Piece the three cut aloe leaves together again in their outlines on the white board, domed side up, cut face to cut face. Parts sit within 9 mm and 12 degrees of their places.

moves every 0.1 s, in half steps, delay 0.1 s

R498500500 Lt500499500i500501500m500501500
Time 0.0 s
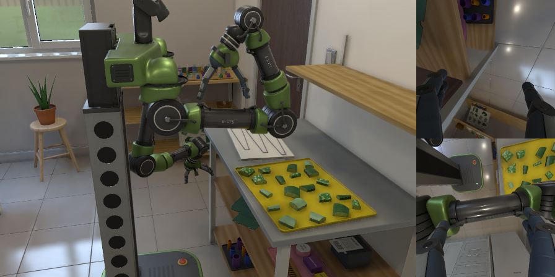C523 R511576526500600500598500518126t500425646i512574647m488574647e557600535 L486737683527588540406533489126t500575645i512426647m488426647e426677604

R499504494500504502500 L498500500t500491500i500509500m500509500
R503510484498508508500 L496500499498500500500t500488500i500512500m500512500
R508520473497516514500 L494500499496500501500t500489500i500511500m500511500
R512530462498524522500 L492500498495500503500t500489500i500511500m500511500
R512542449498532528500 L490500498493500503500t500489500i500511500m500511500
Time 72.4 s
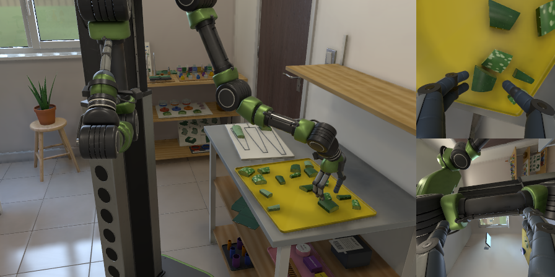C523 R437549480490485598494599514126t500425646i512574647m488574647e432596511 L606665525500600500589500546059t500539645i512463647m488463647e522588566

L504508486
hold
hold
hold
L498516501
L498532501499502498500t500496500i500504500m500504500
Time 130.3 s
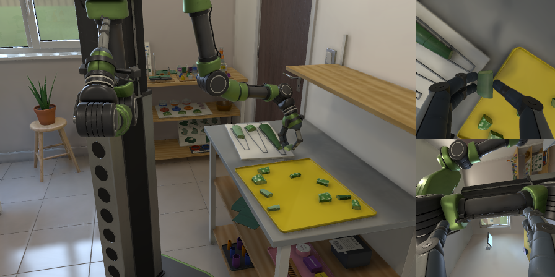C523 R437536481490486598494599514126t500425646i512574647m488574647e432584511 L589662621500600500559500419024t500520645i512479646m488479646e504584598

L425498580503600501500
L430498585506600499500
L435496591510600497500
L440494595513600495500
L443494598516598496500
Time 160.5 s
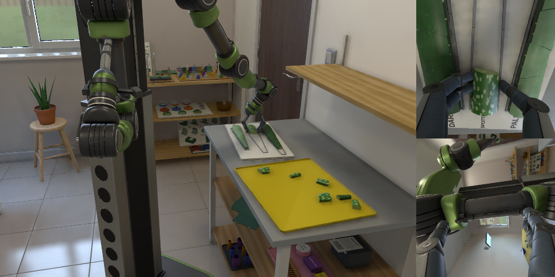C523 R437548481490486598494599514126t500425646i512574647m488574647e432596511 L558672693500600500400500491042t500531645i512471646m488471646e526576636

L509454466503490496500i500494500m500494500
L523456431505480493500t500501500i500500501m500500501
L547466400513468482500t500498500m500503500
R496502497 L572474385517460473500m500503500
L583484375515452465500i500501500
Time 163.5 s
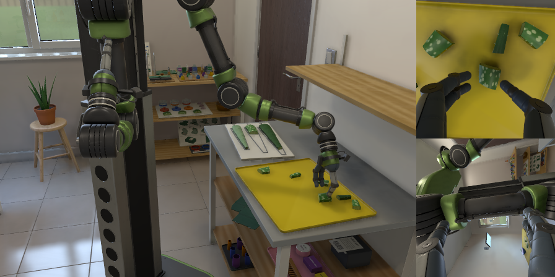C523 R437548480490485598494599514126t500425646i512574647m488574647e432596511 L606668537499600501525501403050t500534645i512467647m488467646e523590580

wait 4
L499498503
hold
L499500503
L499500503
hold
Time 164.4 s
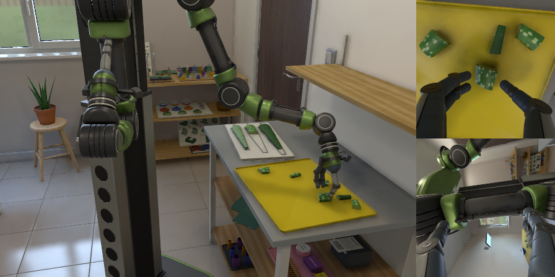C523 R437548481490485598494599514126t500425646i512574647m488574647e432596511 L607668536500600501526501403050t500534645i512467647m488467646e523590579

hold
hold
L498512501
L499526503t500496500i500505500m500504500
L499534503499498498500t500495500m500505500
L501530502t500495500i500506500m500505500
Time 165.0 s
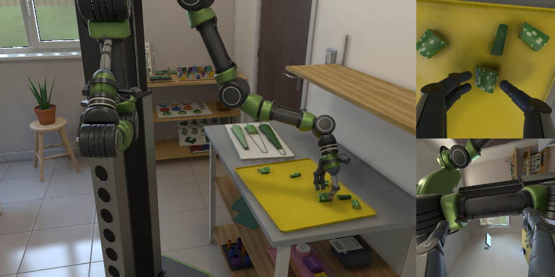C523 R437548481490485598494599514126t500425646i512574647m488574647e432596511 L607671537500600501526501403047t500532645i512469647m488468647e524589579

L498522501t500495500i500506500m500505500
L498512501t500495500i500506500m500505500
Lt500499500i500502500m500501500
Lt500495499i500503499m500502500
Lt500494498i500504498m500503499
L498498501t500493498i500505498m500505499
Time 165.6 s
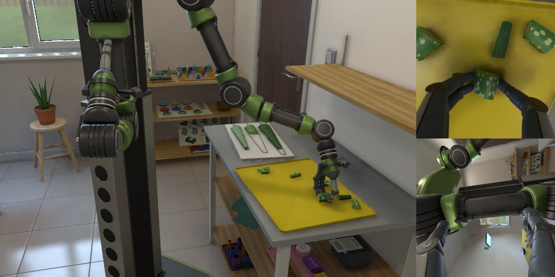C523 R437548481490485598494599514126t500425646i512574647m488574647e432596511 L607674537500600500527500404038t500529646i512473647m488473647e525589579

L498482501
L497462504t500495499i500505499
L491440525498494501500
L482432552498484501500
L469444591500472500500
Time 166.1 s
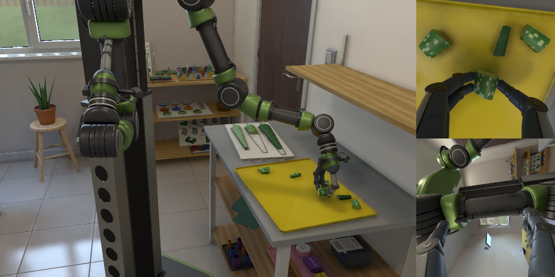C523 R437548480490485598494599514126t500425646i512574647m488574647e432596511 L606668539500600500529500404036t500527645i512474646m488474646e522590580

L459466624500464500500
L451486643500458500500
L449494651500456500500
L449498651501456502500
L449500651503456501500
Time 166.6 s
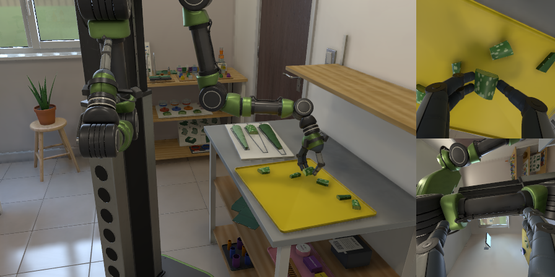C523 R437548481490486598494599514126t500425646i512574647m488574647e432596511 L597662567500600499555499416035t500526645i512475646m488474646e504596589

L449500651503456501500
L449500652502454499500
L450500653502454499500
L450500653503454501500
L450500653503456501500
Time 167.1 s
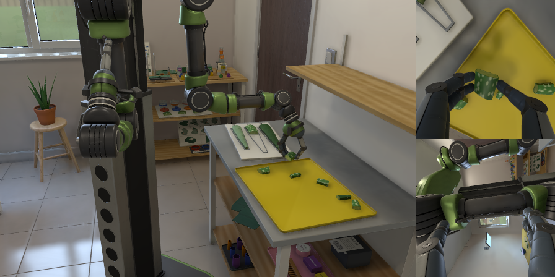C523 R437548481490485598494599514126t500425646i512574647m488574647e432596511 L586662600500600499580499440035t500526645i512475646m488474646e489597591

L450500653503456501500
L450500653503456501500
L450500653503456501500
L450500653501456502500
L450500653501454502500
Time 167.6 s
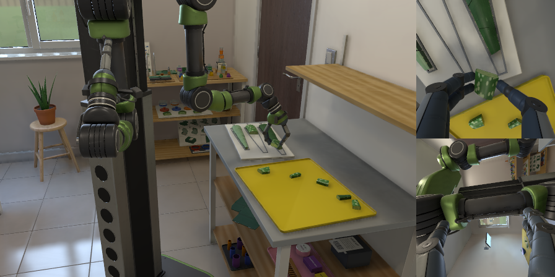C523 R437548481490486598494599514126t500425646i512574647m488574647e432596511 L575662633500600499595500470034t500526645i512475646m488474646e487597590

L450500653503454501500
L452502652503456501500
L453506642503460501500
L458510631503462501500
L464514607503468501500
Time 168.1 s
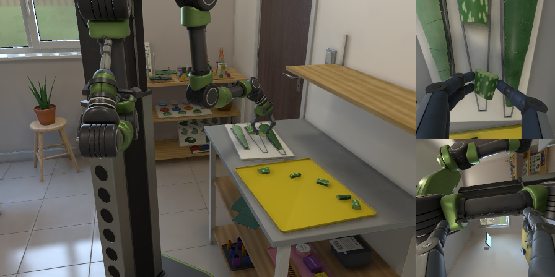C523 R437548481490486598494599514126t500425646i512574647m488574647e432596511 L565662666500600499600500503034t500526645i512475646m488474646e494597597

L472516585502476499500
L480514560500484500500
L487510539500488500500
L492504520
hold
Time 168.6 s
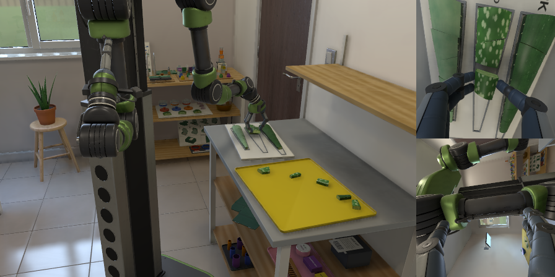C523 R437548481490486598494599514126t500425646i512574647m488574647e432596511 L560666681500600499598500519034t500526645i512475646m488474646e498595606

L498498501503500501500
hold
Li500504500m500504499
L498500501
L498510501500496500500
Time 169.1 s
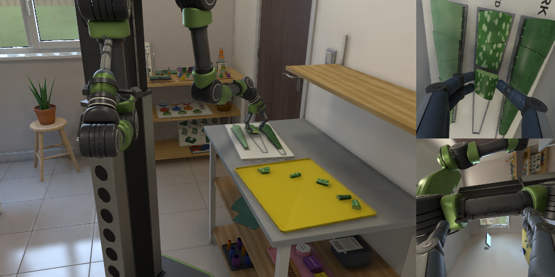C523 R437548481490486598494599514126t500425646i512574647m488574647e432596511 L559666682500600500598500519034t500526645i512475646m488475646e498595606

L499522503500492500500
L499528503
L497528504
L497520504
L497512504i500503499
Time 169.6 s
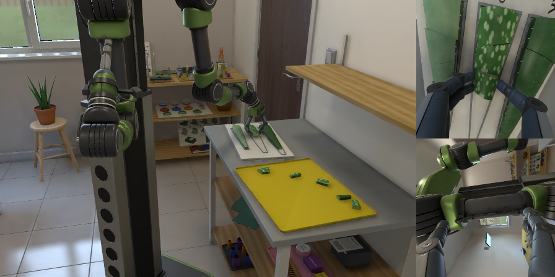C523 R437548481490486598494599514126t500425646i512574647m488574647e432596511 L559671683500600500597500522034t500526645i512475647m488475646e498595607

L499506503t500499500i500501500m500501500
Lt500501500i500499500m500499500
Lt500502500i500497500m500498500
L498500501t500503500i500496500m500496500
L497484499t500504500i500495500m500495500
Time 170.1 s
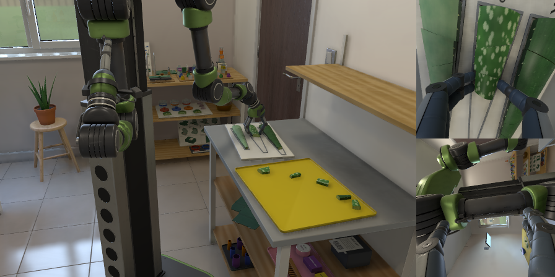C523 R437548481490486598494599514126t500425646i512574647m488574647e432596511 L559672683500600500597500522037t500528645i512474646m488474646e499595608

L497464495t500507500i500490500m500491500
L499448469499512498500t500505500i500493500m500494500
L499446437500526500500t500499500i500500501m500500501
L497460395500542500500i500503500m500503500
L498476368500556500500m500503500
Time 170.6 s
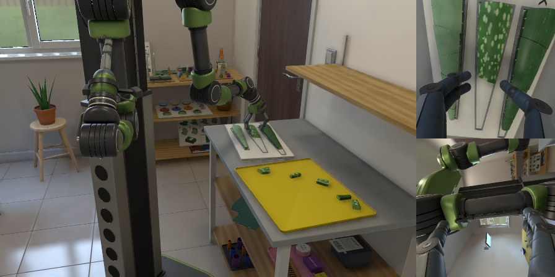C523 R437548481490486598494599514126t500425646i512574647m488574647e432596511 L559664677500600500599500513048t500533645i512467647m488468647e496596604

L497492350500562500500
L497498345499566498500i500501500
L496500344497566499500
L496500344497566499500
L496500344498566501500
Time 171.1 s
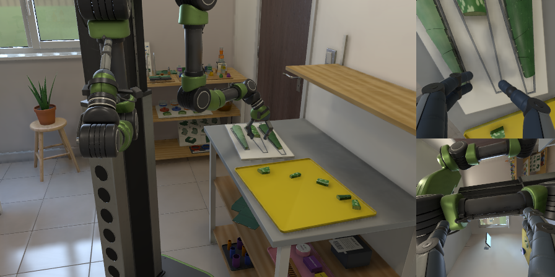C523 R437548481489485598494599514126t500425646i512574647m488574647e432596511 L559662644500600501594500466044t500531645i512470646m488469646e486597588

L499500344498566501500
L499500344498566501500
L498504347497566499500
L497510357497560499500
L496518373497554499500
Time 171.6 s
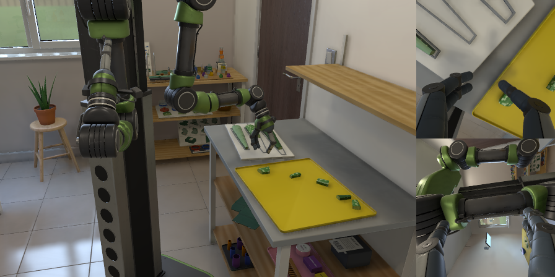C523 R437548481489485598494599514126t500425646i512574647m488574647e432596511 L559662609500600501566501425044t500531645i512470646m488469646e473595582

L498522394497544499500
L499524417497536499500
L499520442498524501500
L500514462498516501500
hold
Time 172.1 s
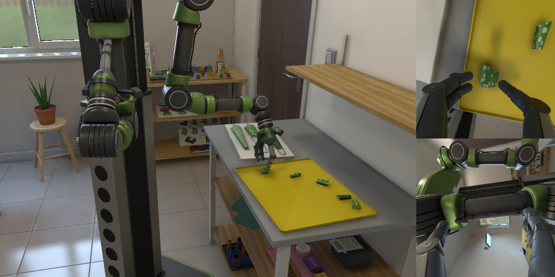C523 R437548481490485598494599514126t500425646i512574647m488574647e432596511 L559666589500600501542501409044t500531645i512470646m488470646e469595586

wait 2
L498500501
hold
L500504500
L499518503
L499532503499496498500t500496500i500504500m500504500
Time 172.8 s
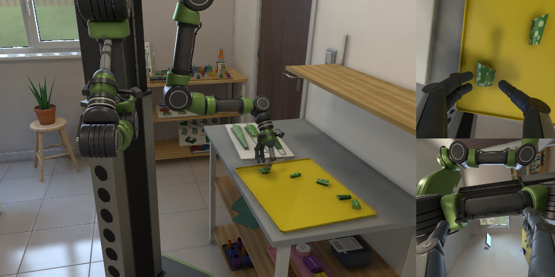C523 R437548481490485598494599514126t500425646i512574647m488574647e432596511 L559667588500600500540500408044t500531645i512470646m488470646e469595587

L497536504i500505500m500505500
L498532501t500496500
L498522501t500496500i500505500m500505500
L500514500t500496500i500505500m500505500
Lt500501500i500500501m500500501
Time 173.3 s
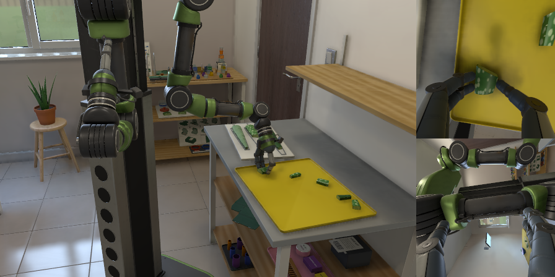C523 R437548481490486598494599514126t500425646i512574647m488574647e432596511 L559674588500600500541500409035t500527645i512475646m488474646e470595587

Lt500497499i500502499m500502499
Lt500495499i500503499m500503499
L498500501
L498484501t500495499i500504499
L498464505500498500500m500504499
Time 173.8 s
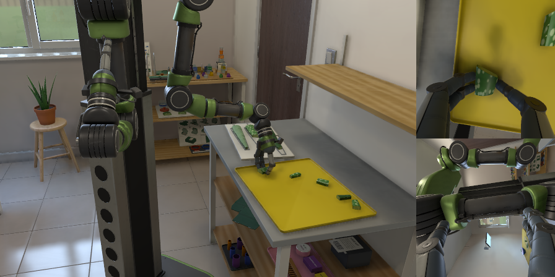C523 R437548481490485598494599514126t500425646i512574647m488574647e432596511 L559674588500600500541500409032t500525645i512476646m488476646e470595587

L502442526500488500500
L502434555500476500500
L503446596500456500500
L502466628500440500500
L503484650500430500500
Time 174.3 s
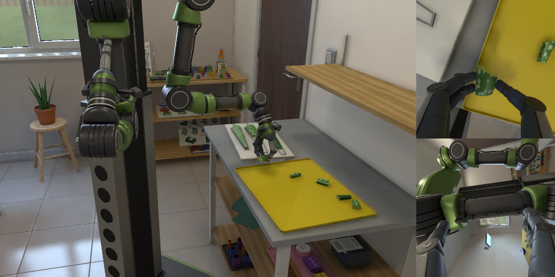C523 R437548481490485598494599514126t500425646i512574647m488574647e432596511 L559663599501600500557500418031t500524645i512477646m488476646e469595584

L502494657501426502500
L504498661501424502500
L504500661501424502500
L504500661503424501500
L503502659503426501500
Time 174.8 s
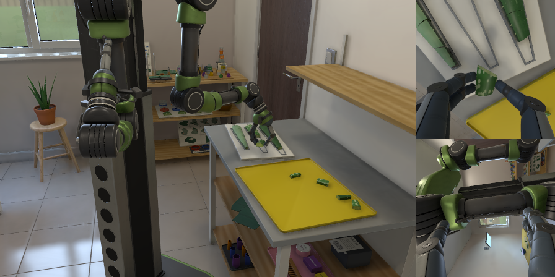C523 R437548481490486598494599514126t500425646i512574647m488574647e432596511 L560662634500600499592500461030t500524645i512477646m488477646e479596583

L503506648503432501500
L503510634503438501500
L503514612503448501500
L502516589502458499500
L501514563502470499500
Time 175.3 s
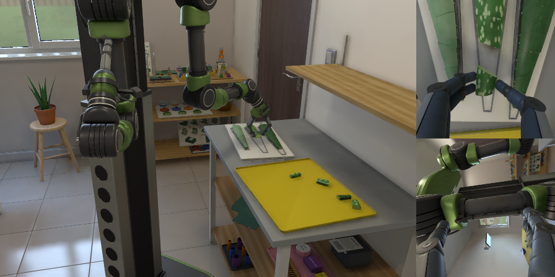C523 R437548481490486598494599514126t500425646i512574647m488574647e432596511 L561664663500600499600500508030t500524645i512477646m488477646e490597594

L501510540502480499500
L500506521
L500500509
hold
hold
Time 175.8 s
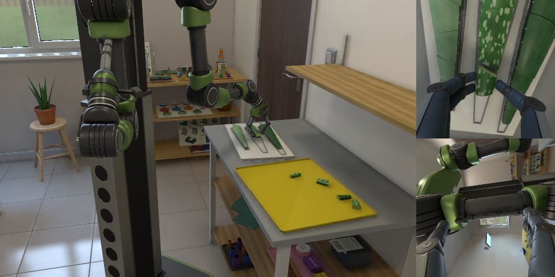C523 R437548481490486598494599514126t500425646i512574647m488574647e432596511 L561666670500600500598500519030t500524645i512477646m488477646e494597598

hold
hold
L499500498
L498500496
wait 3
L499508503500494500500
L498518505500488500500
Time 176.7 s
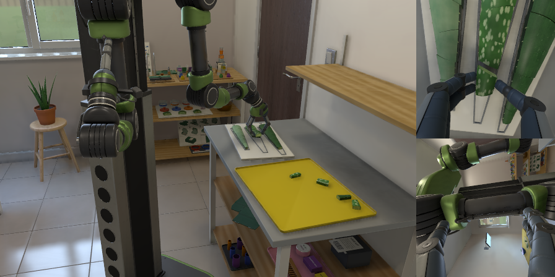C523 R437548481490486598494599514126t500425646i512574647m488574647e432596511 L561666670500600500598500519030t500524645i512477646m488477646e494597598

L497526506
L497526506
L497520504
L499514503i500502500m500502500
Lt500499500i500501500m500501500
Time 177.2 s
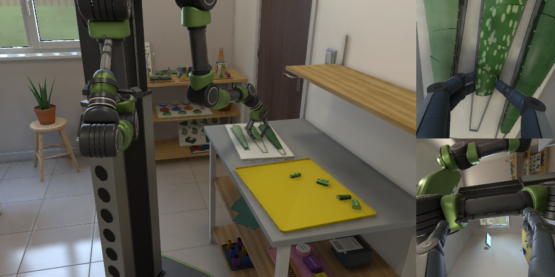C523 R437548481490486598494599514126t500425646i512574647m488574647e432596511 L561671671500600500597500524030t500524645i512477646m488477646e494596599

L498504501t500501500i500499500m500499500
Lt500502500i500498500m500498500
L498498501t500504500i500496500m500496500
L498482501t500504500i500494500m500494500
L502462495500502500500t500505500i500493500m500493500
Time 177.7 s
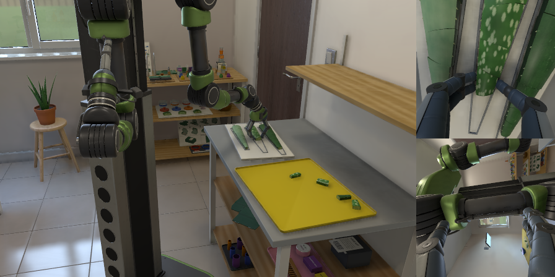C523 R437548481490486598494599514126t500425646i512574647m488574647e432596511 L561672671500600500597500524034t500527645i512476646m488475646e495596599

L516446471500516500500m500496500
L535442443500534500500t500496501i500503501m500504501
L556454409500556500500t500494501i500510501m500510501
L572470385500572500500t500499500i500500501m500501500
L583482370500582500500t500494498i500504499m500504499
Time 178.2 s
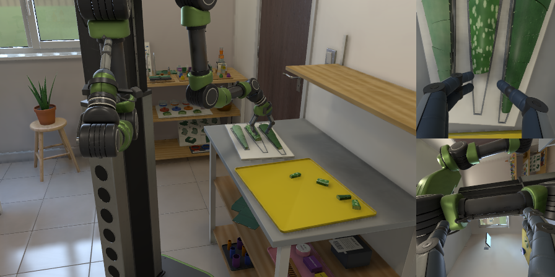C523 R437548481490486598494599514126t500425646i512574647m488574647e432596511 L566662663500600500600500507036t500527646i512474647m488474647e493597597

L585488366500586500500t500498500i500501500m500501500
L582488373497582499500t500495499i500505499m500504499
L574490384497574499500t500496499i500505499m500505499
L559492403497562499500t500501500i500500501m500500501
L549494422497550499500t500498500i500501500m500501500
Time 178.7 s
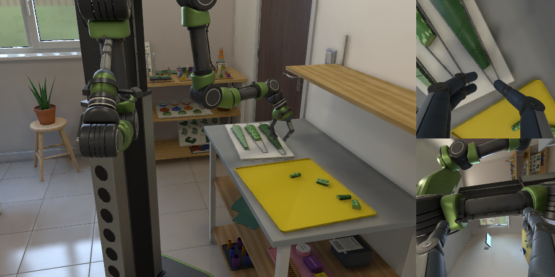C523 R437548481490486598494599514126t500425646i512574647m488574647e432596511 L584659635499600501586501448027t500522644i512478646m488478646e498596597

L534496444497534499500t500500501i500501501m500501501
L522496464497522499500t500499500i500502499
L510496481499512498500t500500501i500501500
Lt500498499i500502499m500502499
Lt500501501i500499501m500501500
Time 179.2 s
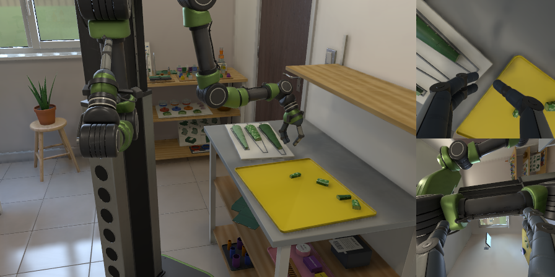C523 R437548481490486598494599514126t500425646i512574647m488574647e432596511 L592658623500600500569500428025t500522645i512480646m488480647e503596598

Lt500500501i500500501m500499500
hold
Lm500499500
hold
hold
Lt500500499
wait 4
B502498500
B509490500
